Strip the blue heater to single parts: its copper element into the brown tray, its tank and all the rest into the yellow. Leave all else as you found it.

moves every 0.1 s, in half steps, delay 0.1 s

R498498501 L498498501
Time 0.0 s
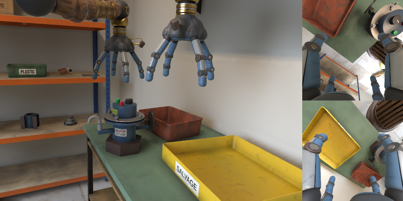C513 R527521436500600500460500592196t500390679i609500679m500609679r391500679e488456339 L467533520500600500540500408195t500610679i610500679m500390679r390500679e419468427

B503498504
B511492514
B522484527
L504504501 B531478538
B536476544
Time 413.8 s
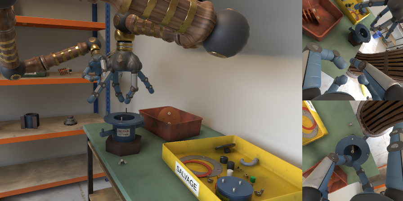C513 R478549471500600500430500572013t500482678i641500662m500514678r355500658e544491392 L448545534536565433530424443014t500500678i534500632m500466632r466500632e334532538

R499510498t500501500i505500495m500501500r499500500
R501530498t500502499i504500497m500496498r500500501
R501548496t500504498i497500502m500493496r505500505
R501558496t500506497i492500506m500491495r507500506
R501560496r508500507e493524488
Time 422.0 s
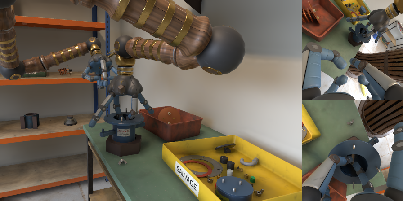C513 R479571471500600500430500572007t500487677i640500662m500513677r360500663e541501388 L448545534536565433530424443014t500500678i534500632m500466632r466500632e334532538

Ri492500506m500492495r508500506
R499506496i492500505r508500505
R499486496i492500505r505500503
R501464496i492500505r504500502
R501444498t500504497i492500505m500493496r506500503
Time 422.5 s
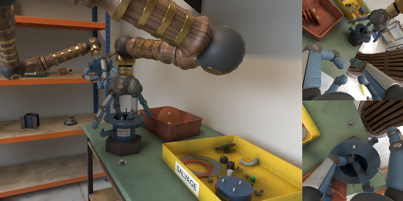C513 R479569471500600499430501572009t500486678i629500670m500514677r372500671e542499388 L448546535536565432530424443014t500500678i534500632m500466632r466500632e334532538

R497436497t500502499i492500504m500496498
R499434498i496500502m500497498r503500502
R501436498i499500500m500496498r502500501e512466508
R501438498t500504498i501500500m500494497r502500501e512464510
R501438496t500505497i498500501m500493496e511456512
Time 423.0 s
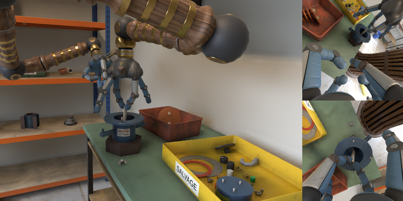C513 R479552471500600500430500572010t500485678i621500674m500514677r377500674e545491391 L448545534536565432530424443014t500500678i534500632m500466632r466500632e334532538

R501442496499500502500t500506497i496500502m500492496r503500501e516436509
R516454488t500506496m500491495r504500502e520436487
R543472475i497500502r504500502e519462456
R568492459t500505498i497500501m500492496r504500502e518488422
R587508450t500503499i498500501m500493497e516498401
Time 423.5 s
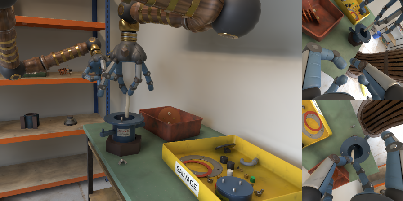C513 R486540468500600500430500572008t500486677i617500676m500514677r382500676e549479383 L448545535536564432529424443014t500500678i534500632m500466632r466500632e334532538

R595520446t500504498m500492496
R595524446t500506497m500491495
R592528448t500507496
R594528448m500496498
R592530448t500502499e492500412
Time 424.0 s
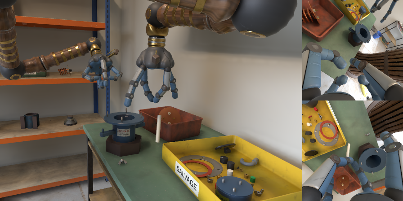C513 R511546454499600500430499572000t500491675i616500677m500507674r384500677e550481355 L448545534536565433530424443014t500500678i534500632m500466632r466500632e334532538

R575526457t500498504i530500481m500504505r470500480e492498433
R536512477e496500470
Rt500500503m500502504e501498498
Rt500504500m500497501
R498498499500500500500t500505500m500495500
